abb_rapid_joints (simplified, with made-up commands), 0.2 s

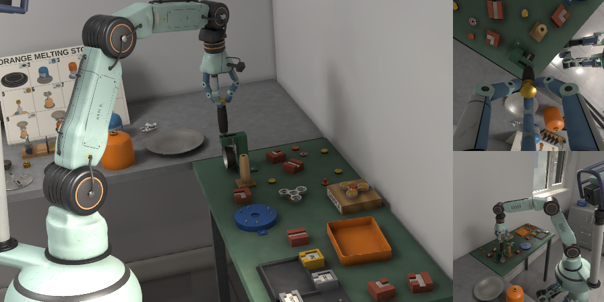R joints 18 13 79 3 77 -153, 475 -149 231, 0 -1 -100, -70 71 0, 26, tips 0 -22 145, 20 8 146, -17 10 145. Torso joints 148. Base. Camera -1300 -1098 1050, 79 42 -44, 43 -90 -9
MoveAbsJ [18.4,13.1,78.5,3.3,77.5,-153.5], v10, fine, tool0;
g_MoveTo 26.4;
Set_thumb [0.0,-21.9,145.4];
Set_index [20.3,8.5,146.1];
Set_middle [-17.0,10.0,144.8];
Set_torso [147.7];
Set_base [0.0,0.0,0.0];

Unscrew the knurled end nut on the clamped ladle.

MoveAbsJ [18.6,13.0,78.7,3.8,77.2,-127.1], v10, fine, tool0;
g_MoveTo 29.9;
Set_thumb [0.0,-22.6,145.1];
Set_index [22.1,10.0,146.1];
Set_middle [-18.5,10.8,144.8];
Set_base [-0.1,0.0,0.0];
